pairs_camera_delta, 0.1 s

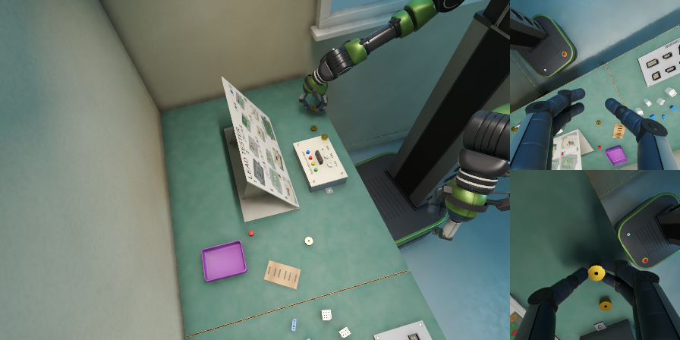R 233 -254 1175, 9 52 85, 98 11 -17, 17, tips 0 -18 145, 12 17 147, -12 17 147. L 413 114 659, 9 52 85, -31 82 -47, 29, tips 0 23 145, 12 -22 147, -12 -23 147. Base. Camera 926, -9 -52 -85

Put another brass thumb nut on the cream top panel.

R: position x=-16 y=-5 z=-61 rotation rx=-0.7 ry=-2.6 rz=-4.6 grip=-15 thumb thumb_x=+0 thumb_y=+4 thumb_z=-1 index index_x=+0 index_y=-3 index_z=-1 middle middle_x=+0 middle_y=-3 middle_z=-1 | L: position x=+0 y=+0 z=+0 rotation rx=+0.0 ry=+0.0 rz=+0.0 grip=+1 thumb thumb_x=+0 thumb_y=+0 thumb_z=+0 index index_x=+0 index_y=+0 index_z=+0 middle middle_x=+0 middle_y=+0 middle_z=+0
